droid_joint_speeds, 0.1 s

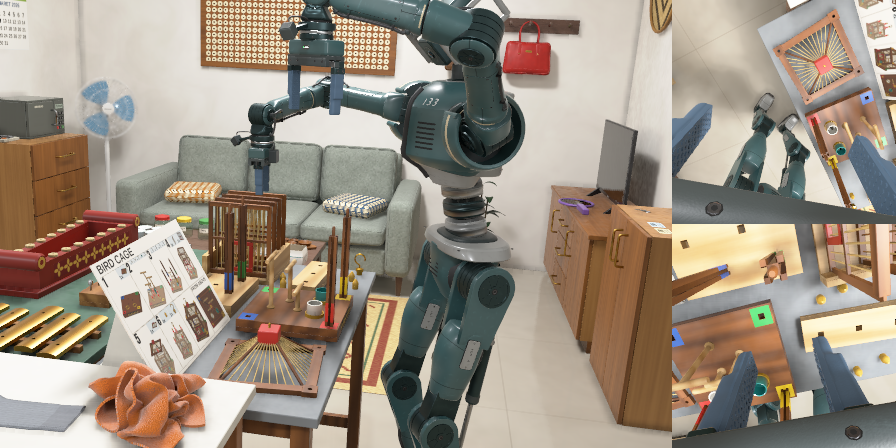R joints 101 52 -110 96 -83 79 -113, 479 -273 316, -2 1 -100, -41 -91 0, 46. L joints 147 45 -130 80 -55 102 -127, 460 330 597, 0 0 -100, 48 -88 0, 110. Torso joints 492. Base. Camera 714 1606 689, -23 -94 -24, -97 22 5

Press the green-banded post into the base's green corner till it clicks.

[-0.06, -0.06, 0.02, -0.33, -0.01, -0.01, -0.28, 0.59, 0.01, 0.00, 0.00, 0.01, 0.00, 0.00, 0.01, 0.00, 0.000, 0.000, 0.000, 0.00]
